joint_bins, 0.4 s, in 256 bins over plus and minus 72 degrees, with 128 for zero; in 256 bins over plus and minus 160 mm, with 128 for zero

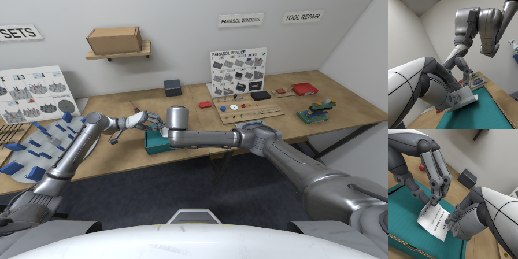R joints 53 16 -70 112 16 -95 78, 551 103 101, 6 2 -100, 97 24 7, 0, tips 18 45 131, 25 52 135, 6 51 134, -11 55 131. L joints 12 44 -9 109 120 -56 -59, 540 177 120, 11 -75 -65, -25 62 -75, 6, tips 17 -41 134, 25 -62 134, 6 -63 134, -11 -60 132. Torso joints 695. Base. Head 0 52. Camera 130 2 622, 62 0 -79, 0 -100 0

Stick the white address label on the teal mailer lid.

126 123 124 120 124 132 130 0 123 105 139 132 142 135 129 135 132 128 128 128 128 127 127 126 127 127 126 16 128 128 128 128 128 128 128 128 128 128 128 128 128 128 128 128 128 128
